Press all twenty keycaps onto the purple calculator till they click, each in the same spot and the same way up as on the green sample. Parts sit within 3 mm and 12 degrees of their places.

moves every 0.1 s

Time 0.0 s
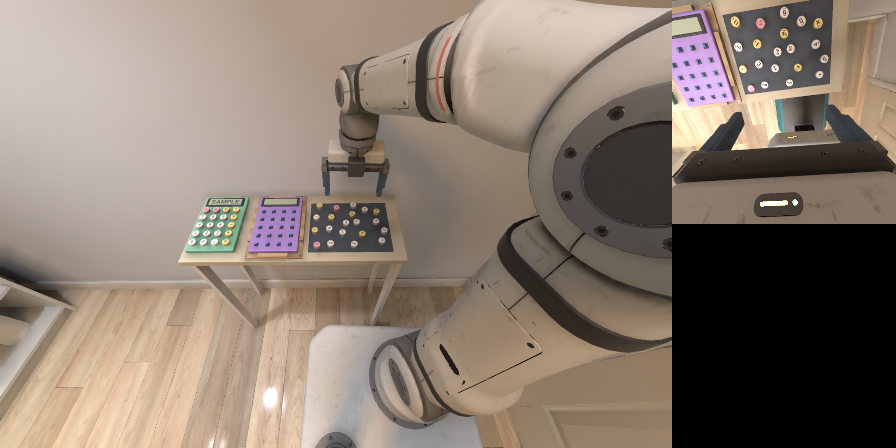C552 R509604351501600499600499496110e535514268

R500500500500500500460
R502508501500501500460
R505521504501503501460
R508538507501505501460
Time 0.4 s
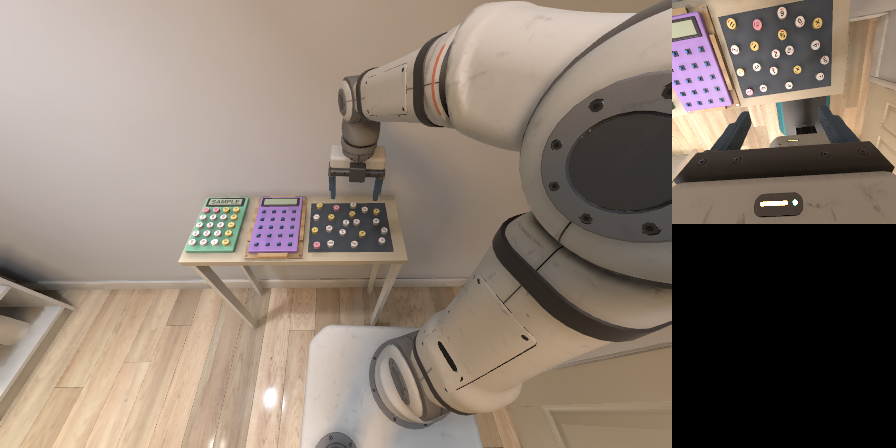C552 R511610352500600500600500494086e535514270

R512552509500507500460
R514562511500509500460
R515565512500509500460
R515560510500508500465
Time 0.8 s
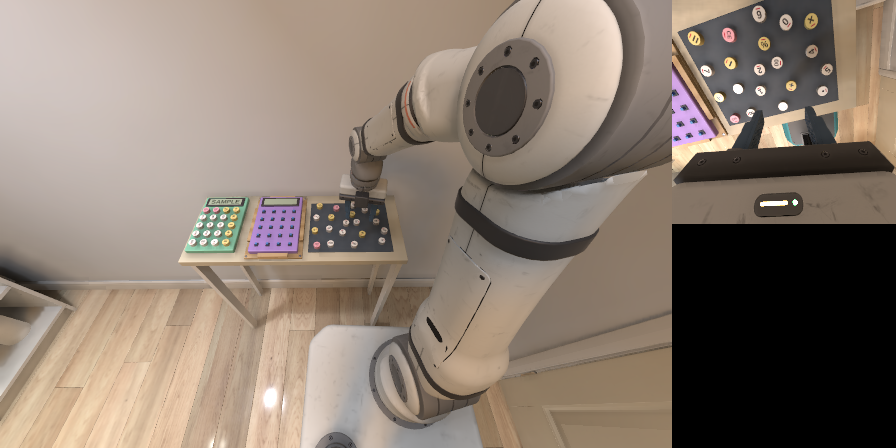C552 R516632356500600499599500483054e532516285

R513552509501507500500
R509539506501506500500
R506525504501504499500
R503513502
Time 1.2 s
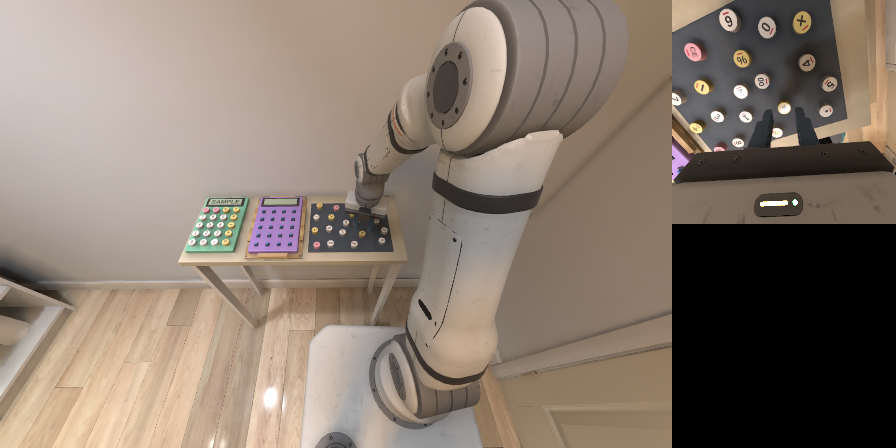C552 R520650359500600500597500475028e530520298

R501505501500501500500
hold
R500499500
hold
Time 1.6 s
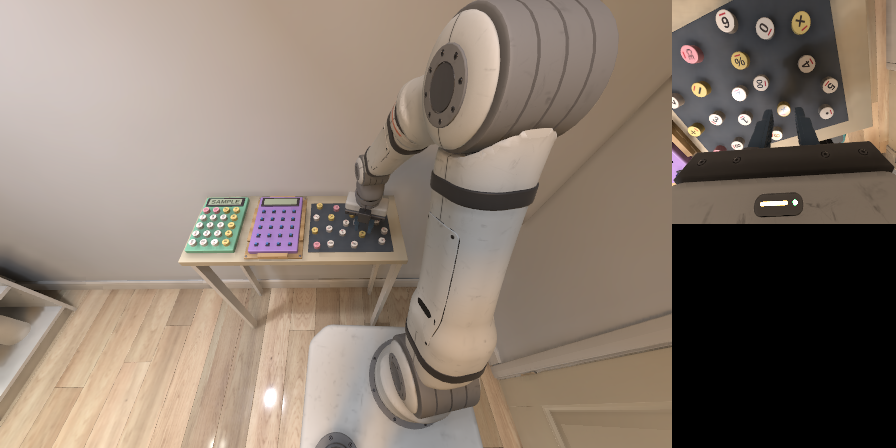C552 R520651359500600500597500474028e530521300

hold
R500508499
R500515499
R499514499
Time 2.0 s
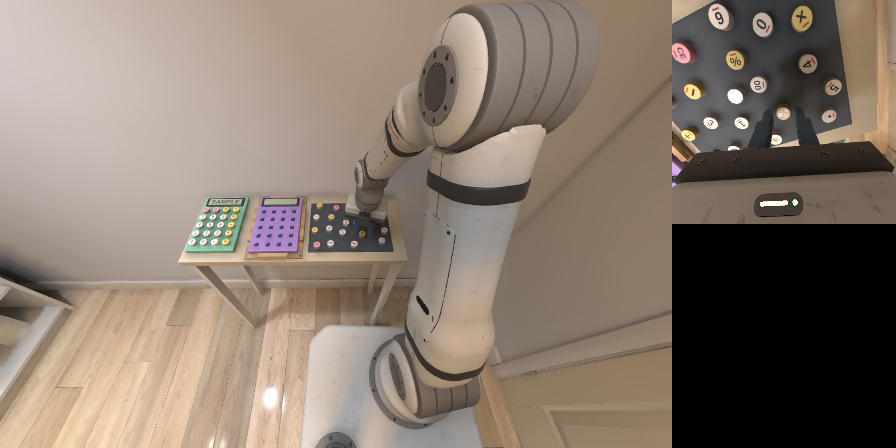C552 R520654359500600500597500474028e530522302

R499508500
hold
hold
R501500500500500500481
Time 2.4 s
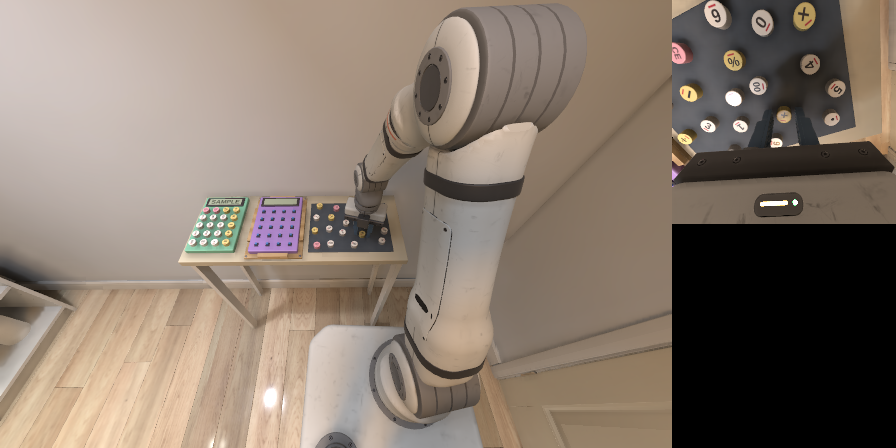C552 R520656359500600500597500474028e530523303

hold
hold
hold
hold
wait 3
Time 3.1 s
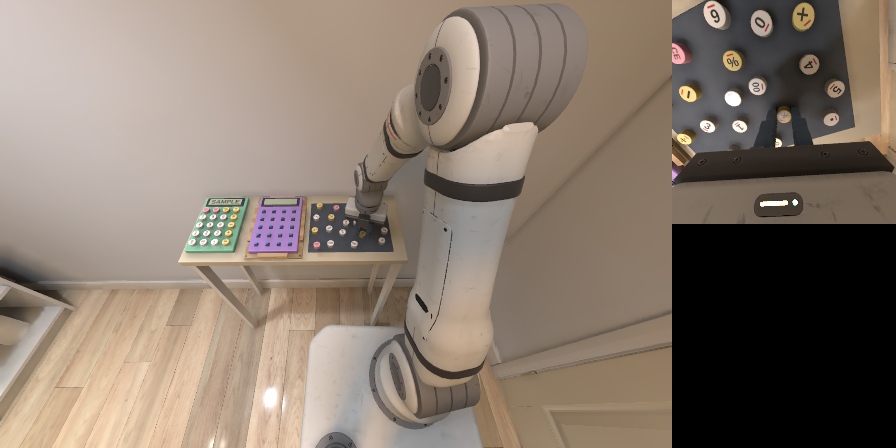C552 R520656359500600500597500474019e530523303

R500492499
R498483499500499500500
R488476499500496500500
R475475498500493500500
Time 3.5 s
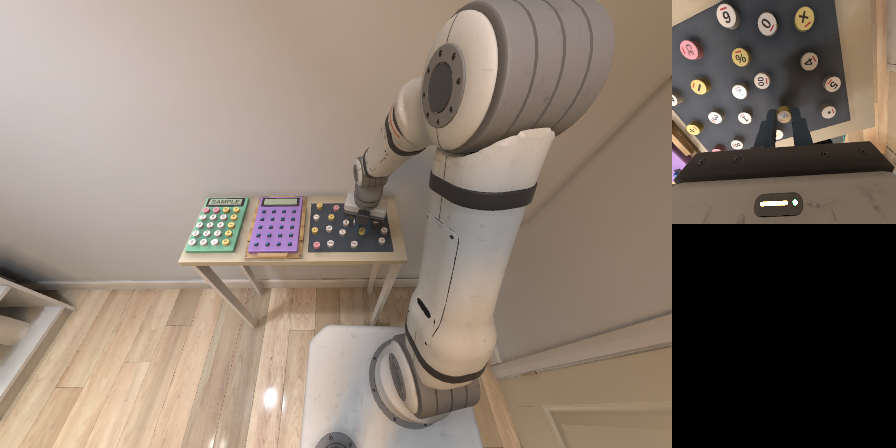C552 R518650358500600500597500476019e530521299

R459479497500490500500
R448484495500486500500
R441491495500484500500
R440497494500484501500
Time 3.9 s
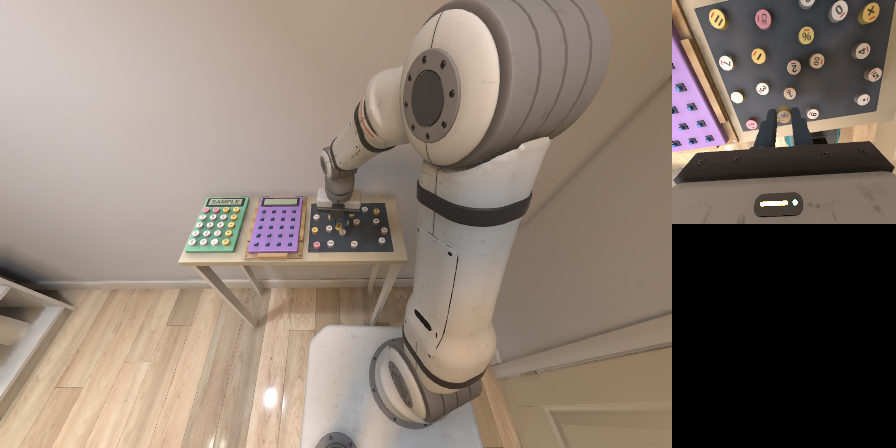C552 R499643357501600500600499495019e524520295

R439500495500484501500
R440500495500484501500
R446500495499485501500
R456501496499488501500
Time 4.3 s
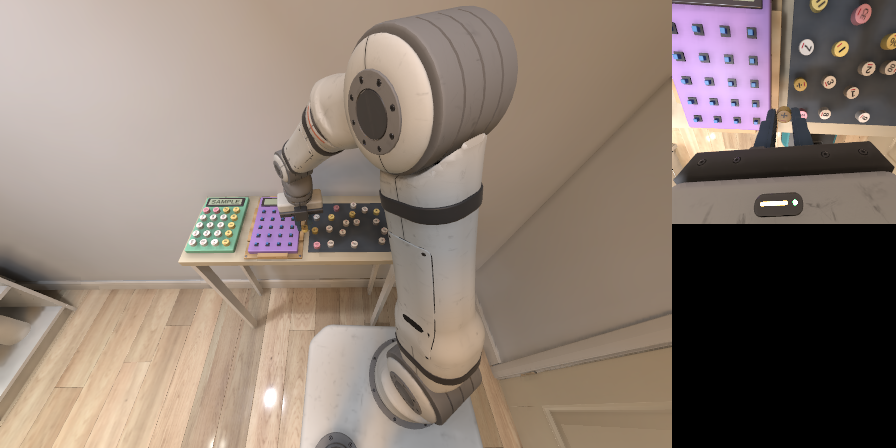C552 R477643355501600501599499515019e513523297

R469504498500492501500
R481506499500495501500
R491504499500497500500
hold
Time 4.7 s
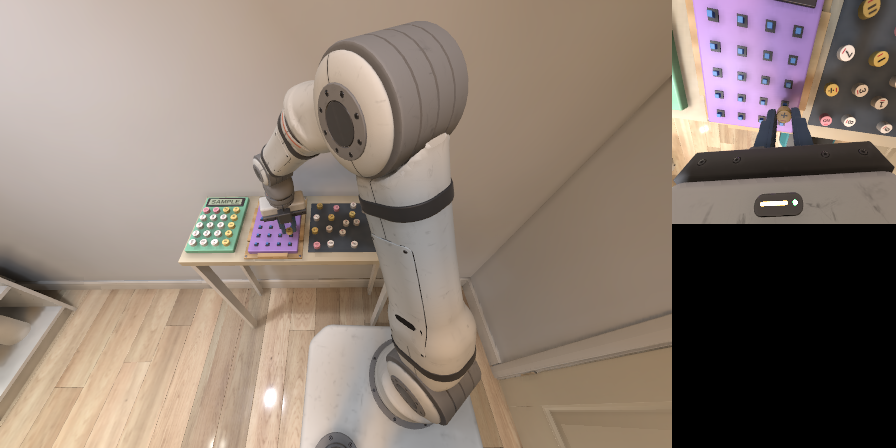C552 R465644354500600500597500526019e508525299

hold
hold
R501503502
R502507503
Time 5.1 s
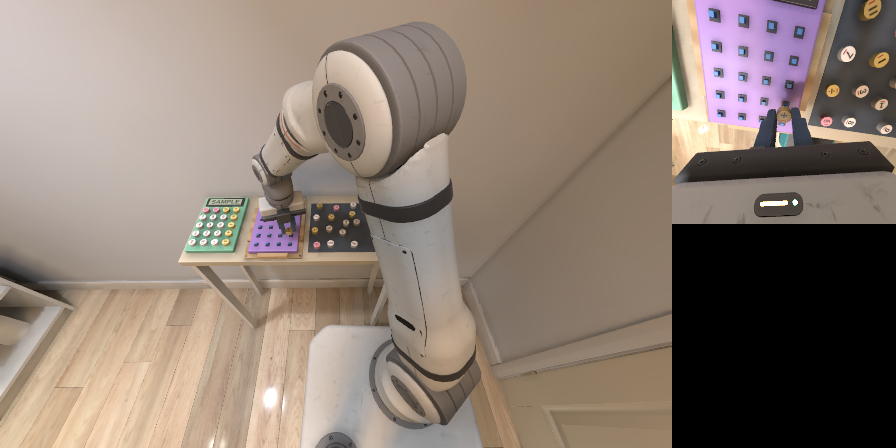C552 R465645355500600500597500526019e508525299

R502508502
R501508501
R500508500
R500508500
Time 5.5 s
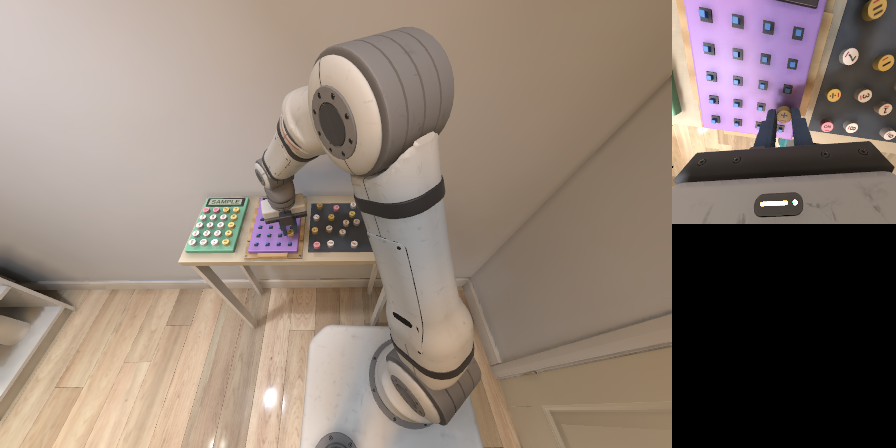C552 R466648355500600500597500526019e507526301

R500509500
R500509500
R500509500
hold
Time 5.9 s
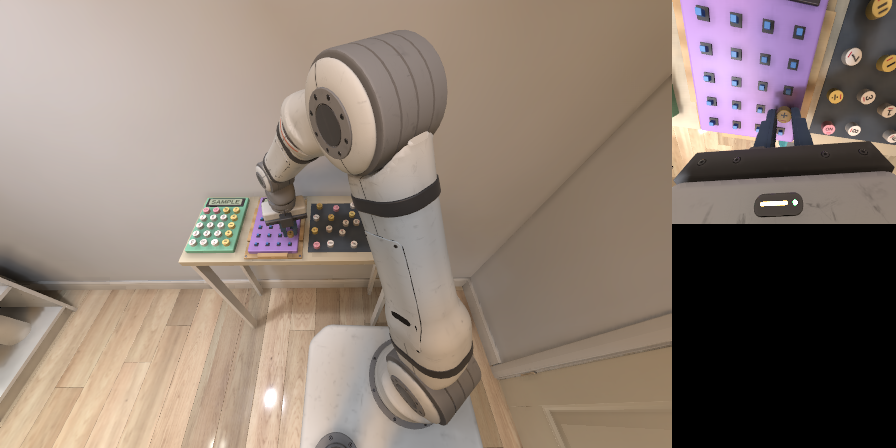C552 R465650356500600500597500526019e506527303

R500509500500500500500
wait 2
R500505500500500500510
R500501500
hold
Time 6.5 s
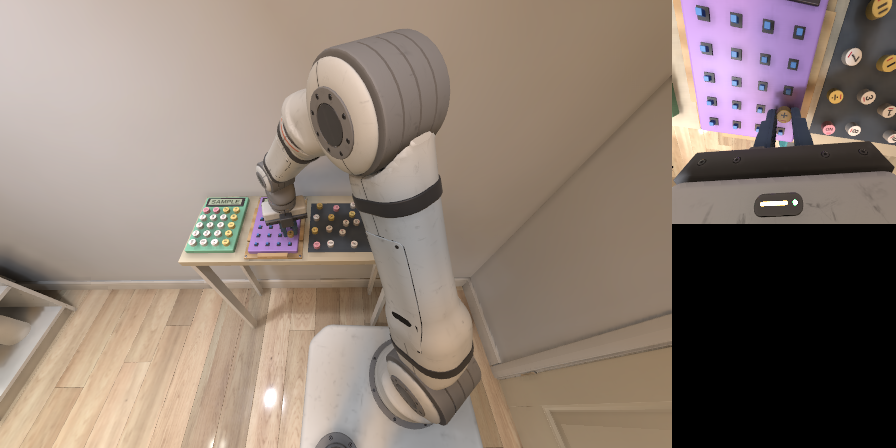C552 R465649355500600500597500526023e507526302

hold
R500499500
hold
hold
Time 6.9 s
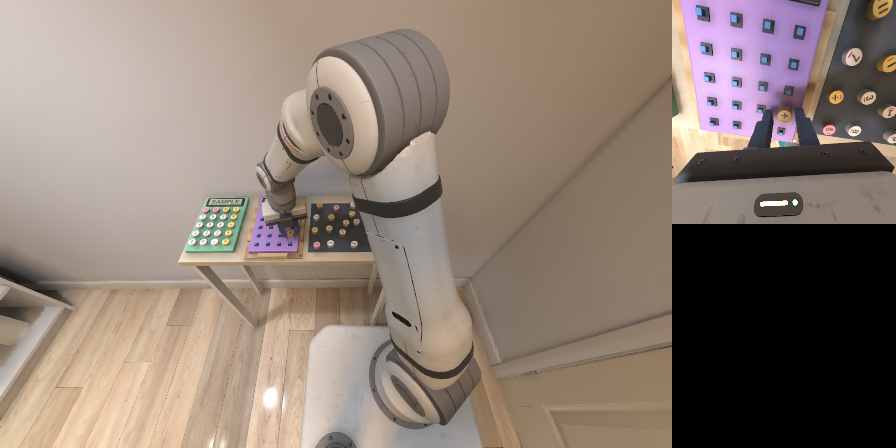C552 R465650355500600500597500526029e507527302

hold
R500492500
R502485500
R508485502
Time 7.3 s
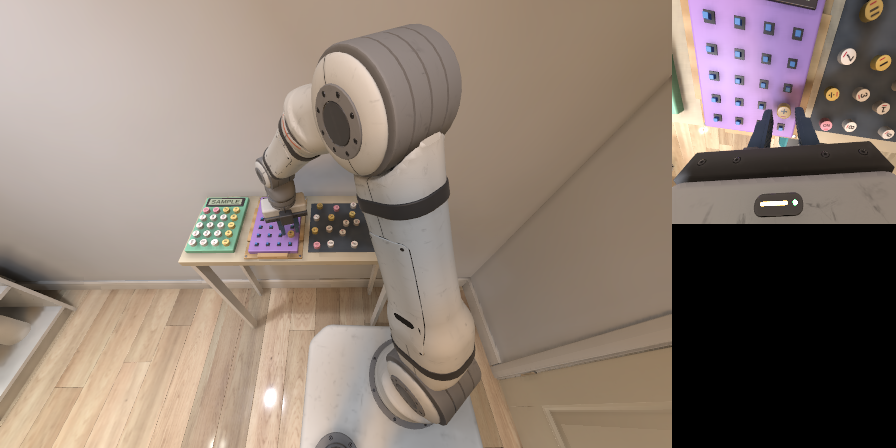C552 R466646355500600501597500526029e508525300

R517491505
R527496509
R535498512
R539501513
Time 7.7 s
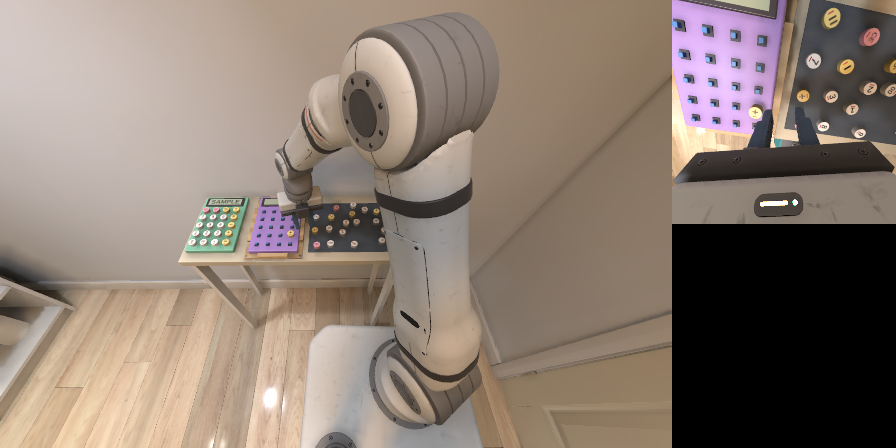C552 R478644359499600500597501526029e513524300

R539504513
R535510511500499499500
R529515510
R521516507
